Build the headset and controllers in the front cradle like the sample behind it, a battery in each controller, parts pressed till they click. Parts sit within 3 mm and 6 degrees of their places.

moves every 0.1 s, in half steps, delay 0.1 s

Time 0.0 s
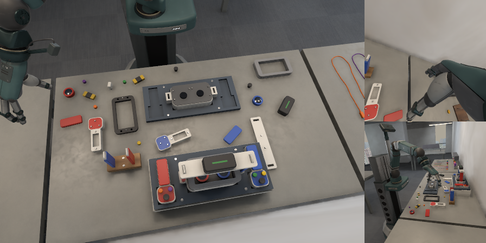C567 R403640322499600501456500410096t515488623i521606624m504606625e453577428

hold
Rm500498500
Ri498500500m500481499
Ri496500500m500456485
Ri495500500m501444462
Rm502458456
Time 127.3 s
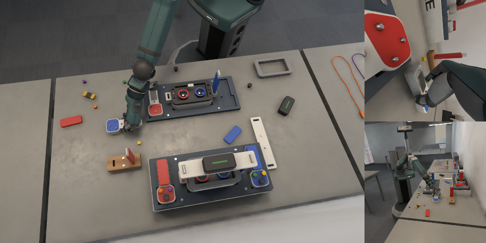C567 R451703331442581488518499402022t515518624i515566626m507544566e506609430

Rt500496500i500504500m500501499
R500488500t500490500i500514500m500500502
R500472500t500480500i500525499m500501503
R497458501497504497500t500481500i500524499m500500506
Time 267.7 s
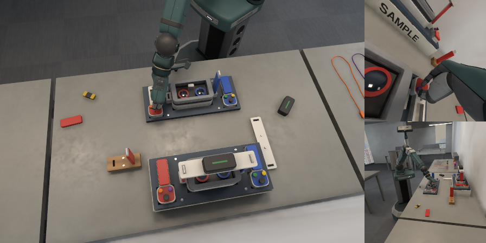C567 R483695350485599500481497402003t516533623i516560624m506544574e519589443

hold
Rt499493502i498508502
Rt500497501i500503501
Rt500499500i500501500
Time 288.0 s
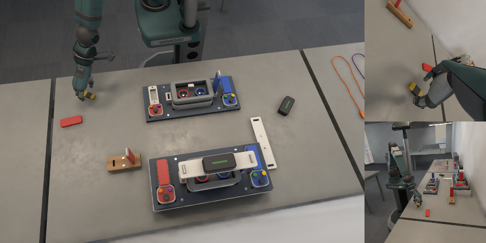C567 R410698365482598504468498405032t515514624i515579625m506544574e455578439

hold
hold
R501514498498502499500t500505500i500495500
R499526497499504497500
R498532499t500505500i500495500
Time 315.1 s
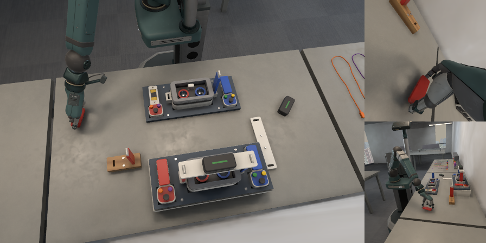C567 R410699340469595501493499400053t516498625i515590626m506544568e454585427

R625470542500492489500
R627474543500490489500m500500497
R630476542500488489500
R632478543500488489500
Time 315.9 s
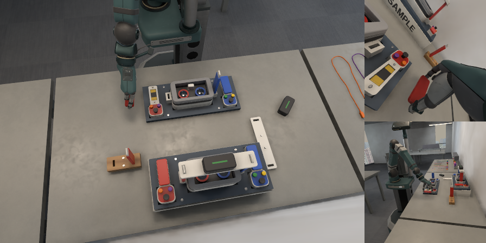C567 R462689358483598497510499401054t516498625i515590626m506544563e473572448

R583512525503488493500
R554524516
R528520505502496496500
hold
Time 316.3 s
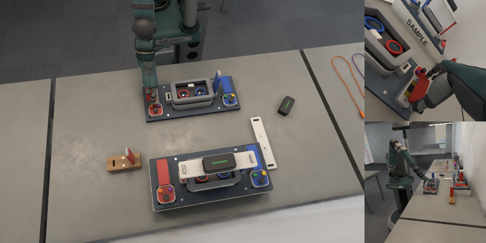C567 R477692362487599497517499401054t516498625i515590626m506545563e476572448

hold
hold
R504502502500498500500
R503506503t499511501i501488500
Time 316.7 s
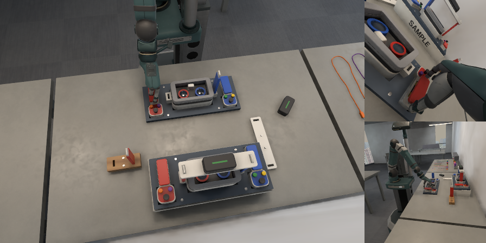C567 R478692362487599497517499402054t516498625i515590626m506545563e476572448

R501508503499498502500
R500508500
R500506500
R500506500
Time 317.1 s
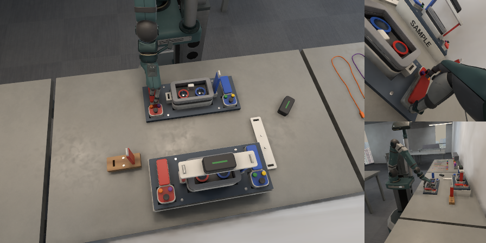C567 R478694363486599497518499402054t515498625i515590625m506545563e476572446

R500510500
R500512500
hold
hold
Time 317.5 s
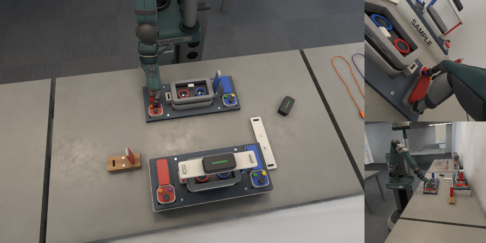C567 R478696363486599497518499402054t515498625i515590625m506545563e476573445

hold
Rt500508501i500492501
R499498502t500503500i500497500
Rt500499500i500501500
R500498500t500497500i500503500
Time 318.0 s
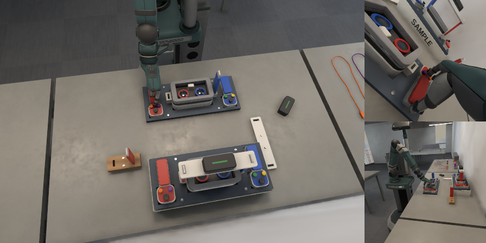C567 R478695363486599497518499402056t515497624i515591625m506545563e476573445

R500490500t500495500i500505500
R500482500t500493499i500510500m500499505
R500484500t500497500i500507500m500500506
Rt500501500m500500506
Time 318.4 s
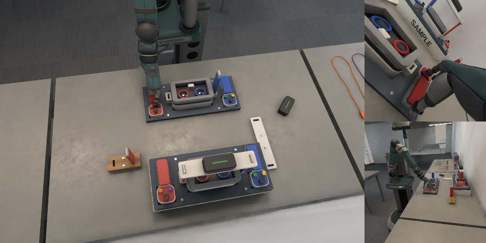C567 R478693363486599497518499402067t515490624i515601625m506544567e476572447

Rm500500506
Rm500499505
Rt500505500i500495500m500500504
R500498500t500510500i500489500m500500502
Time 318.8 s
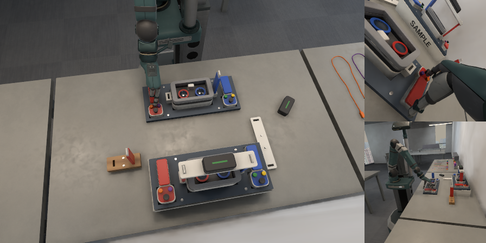C567 R478693363486599497518499402063t515493625i515601625m506543573e476572447

R500496500t500510500i500489500
R499496502t500510500i500490500
R499498502498502499500t500511500i500490500
Rt500504500i500495500
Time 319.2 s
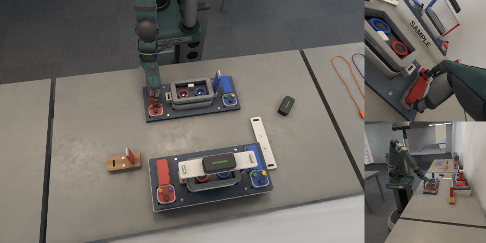C567 R478692363487599496518499402042t515507625i515585626m506544574e476572448

Rt501519498i502481498m500500497
Rt500502500i500498500m501500500
Rt500501500i500498500m500500501
R499500502i500507500
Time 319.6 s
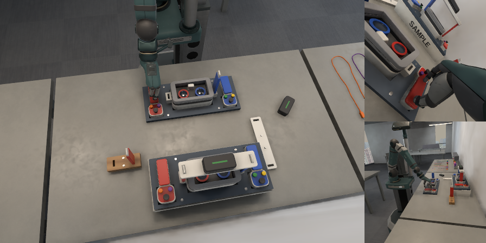C567 R478692363487599496518498402028t515516624i515575625m507543573e476572448

Ri500504500
hold
hold
hold
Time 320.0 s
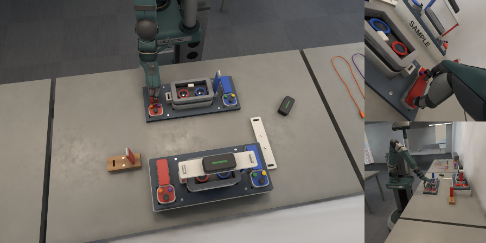C567 R478692363487599496518498402034t515513625i515581625m506544575e476572448

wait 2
R500502500
R500506500
R499512502
R498524504
R499538508
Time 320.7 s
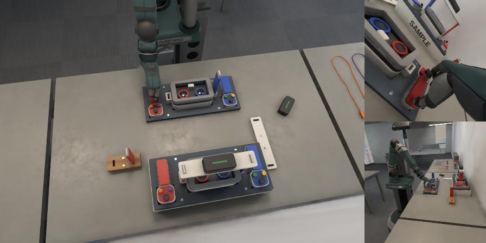C567 R478693363487599495518498402034t515513624i515581625m506544575e476572447

R498546510
R499550508
R500538504t501498501
R498502495i500498500
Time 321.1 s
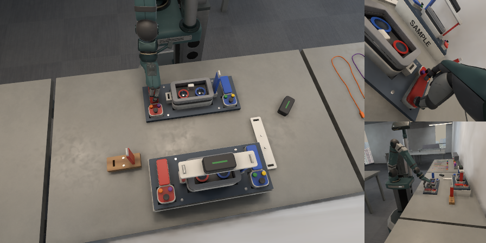C567 R478693364487599497517499402033t514515624i515583625m506544575e476572447

R498502495500500500500t502497501
Rt501497501
Rt500499500
hold
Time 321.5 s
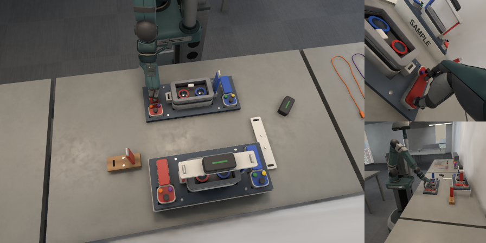C567 R477693363487599497517499402034t515513624i515581625m506544575e476572447

R501502503t501499500
hold
R500498500
R500494500t501498500
R500490500
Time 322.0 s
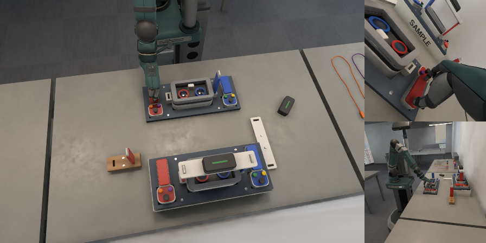C567 R477693363487599497517499402035t516512624i515581625m506544575e476572448

R502486501t499500500
R500486500
R500488500t500501500
hold
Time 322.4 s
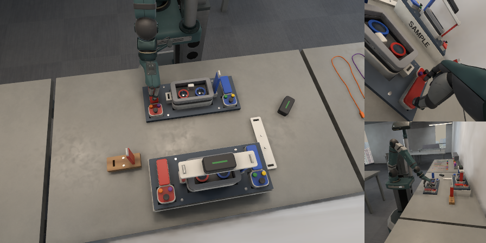C567 R477690363487599496517499402035t515512624i515581625m506544575e476571450

hold
hold
R500504500t500491500i500510500
R499510502t500481500i500519500
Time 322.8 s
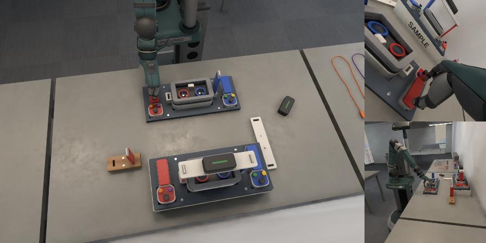C567 R477690363487599496517499402037t515511624i515582625m506544575e476571450

R499516502501502498500t500482500i500518500
R501518503
R499516502
R499514502
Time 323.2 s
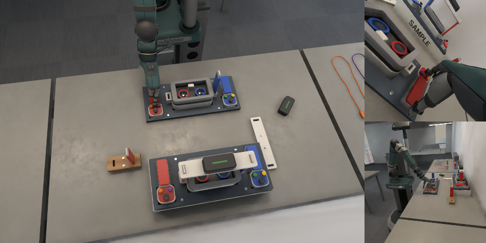C567 R477694363487599497516499401064t515493624i515601625m506544575e476572447

R500512500
R500508500
R500504500
hold
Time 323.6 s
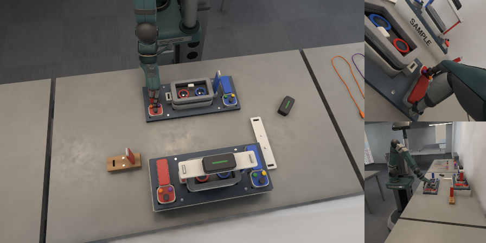C567 R477695363487599497516499401064t515493624i515601625m506544575e476572446

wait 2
Rt500505500i500495500
R500502500
Ri500496500
Rt500504500i500496500
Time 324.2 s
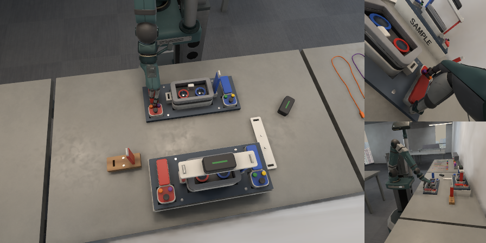C567 R477696363487599497516499401055t515499624i515594626m506544575e476573445

Rt500504500i500495500
Rt500499500
R500496500t500502500i500499500
R500492500t500507501i501495501m500500498
Rt500512501i500492501m500500497
Rt500512501i500490501m500500497
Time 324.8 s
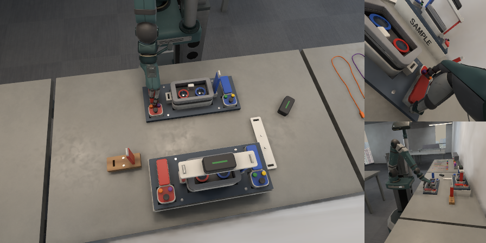C567 R477695363487599497516499401054t515499625i515593626m506544574e476572446

Ri500489501m500500497
Rm500500497
Rt500508501i500492501
R499504502t500503500i500497500m500500501
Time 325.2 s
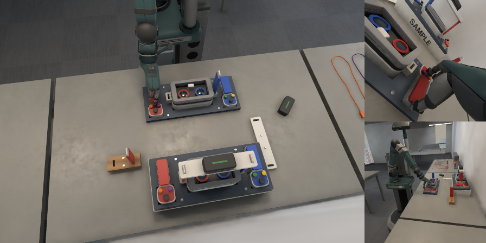C567 R477695363487599497516499401053t515500625i515593626m506544569e476572446

R499506502t500499500i500501500m500500502
R500506500t500497500i500503500
R500500500t500495500i500505500
R500486500t500494500i500506500m500500502
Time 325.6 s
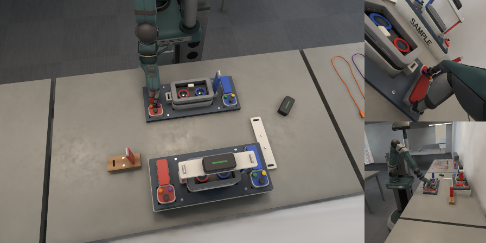C567 R477696363487599497516499401058t515497625i515596626m506544571e476573445

R500474500t500496500
R499480502m500500502
R500492500
Rm500500501
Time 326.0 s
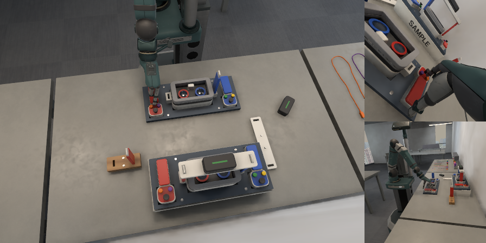C567 R477692363487599497516499401064t515493624i515601625m506544573e476572448

hold
R498496499t500505500i500496500
R497482492t500511500i500490500
R495466481i500490500
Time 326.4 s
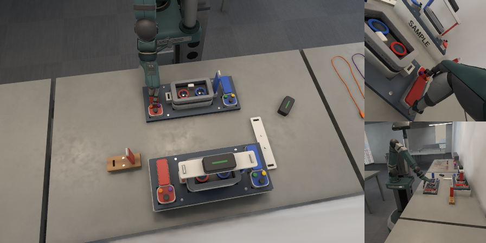C567 R477691363487599497516499401056t515498625i515595626m506544574e476571449

R489454452499500502500t500509499i500490499
R482450422t500510500i500490500
R477448398499502502500t500511500i500490500
R475446386498502504500t500504500i501496500
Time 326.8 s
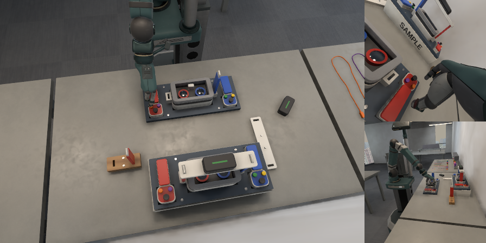C567 R473679345486599497516499401035t515512625i515581626m506544574e475572446

R473446381t500502500i500497500
R472450378498500504500t500498500i500499500
R471452376497500503500t500502500i500495500
R473456376496500505500t500503500i500499500
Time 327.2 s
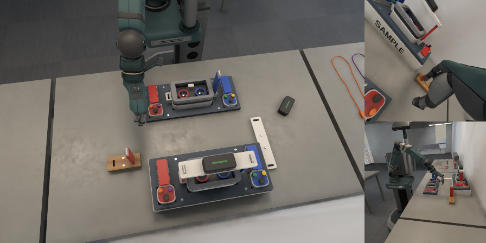C567 R467668319483599496515499401033t515512625i515578625m506544574e473579431

R474462384i500496500
R476472395497498503500i500501500
R480486416497498503500
R486498438i500502500
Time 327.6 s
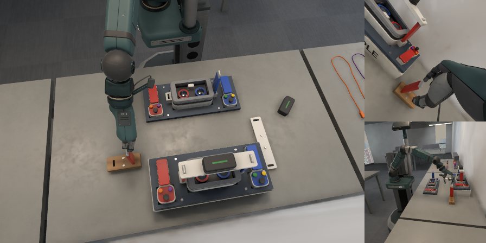C567 R463664299481598496516499401031t515515625i515578625m506544574e471590416

R492502467
R497500490497500501500
hold
hold
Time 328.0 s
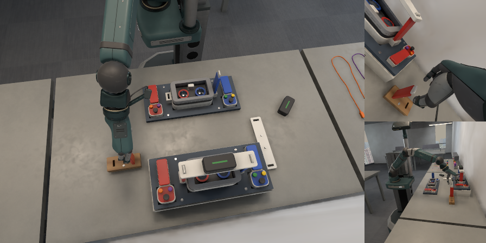C567 R462664296481598495517498401031t515515625i515578625m506544574e471593413

hold
hold
R500516500t500505500i500495500
R500532500
R500538500t500505500i500495500
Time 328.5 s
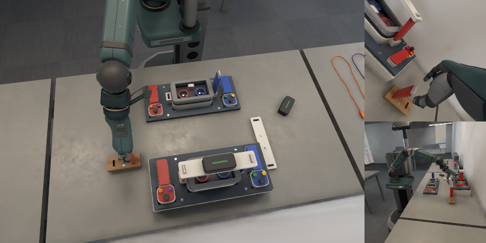C567 R462667296481598495517498401026t515518625i515575625m506544574e471594412

R502530501t500505500i500495500
R502518501t500505500i500495500
Rt500505500i500495500
Rt500505500i500495500
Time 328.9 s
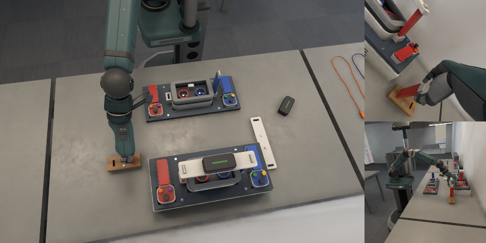C567 R462672296481598495517498401019t515523625i515570626m506544574e471595411

Rt500505500i500495500
Rt500505500i500494500
Rt500505500i500494500
Rt499505500i500494500
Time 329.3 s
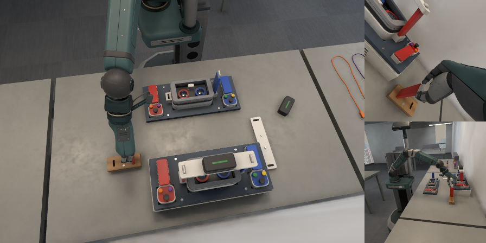C567 R462672296481598495517498401010t516528625i515564626m506544574e471595411

Rt500501499i500498499
Rt500505498i500495498
Rt501509497i501491497m500500497
Rt501512497i502490497
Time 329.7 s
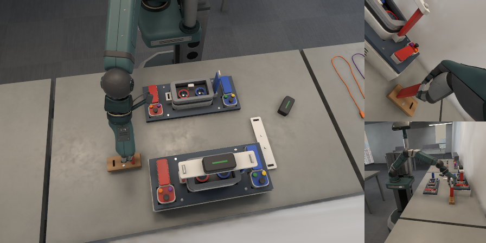C567 R462672296481598495517498401009t515529624i515562625m506544573e471595411

Rm500500497
R500496500t501513496i502488496m500500497
R500484500t502518494i503482494m500500497
R498470504t502519494i503482493m500500497
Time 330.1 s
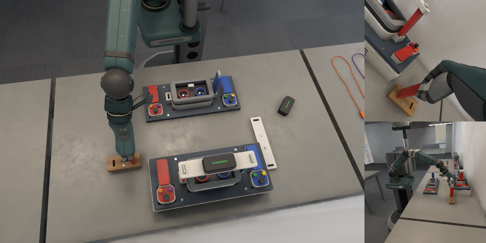C567 R462671296481598495517498401008t515530624i516562625m506544570e471595411

R498456516i503481493m500500497
R496450535m500500497
R492456566500502500500
R491466591t502519494m500500497
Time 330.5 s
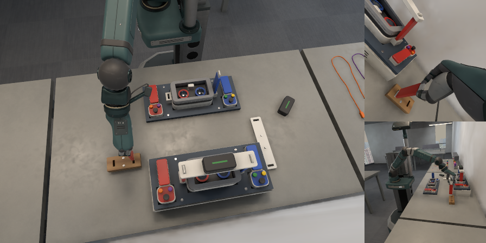C567 R462662303481598494516497401007t515530624i517561625m506544566e471587419

R490476598500502500500
R490484589500504500500
R491494570m500501498
R492500551
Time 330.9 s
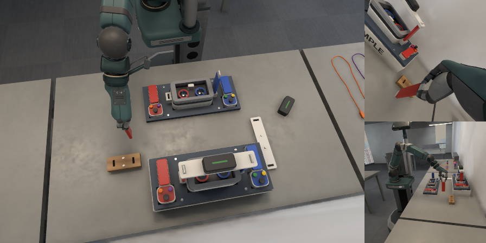C567 R460658320481598494514497401007t515530624i517562625m506544564e472577435

R495502528
hold
hold
hold
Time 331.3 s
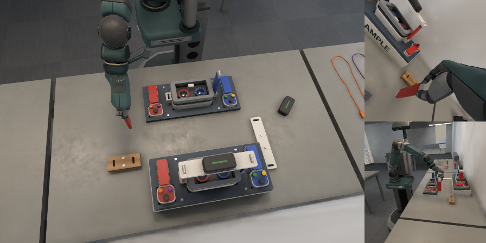C567 R459658325480598494514497401008t515530624i517562625m506545562e472576438

B499500501
B491500506
B476500514
B460499523
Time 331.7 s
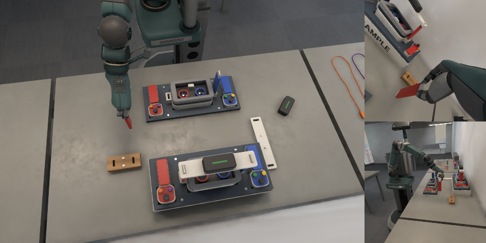C567 R462659325481598495515497401008t515530624i517562625m506545562e476576438

R507498503t503519494 B450499529
B448499531
B453499527
B464499522
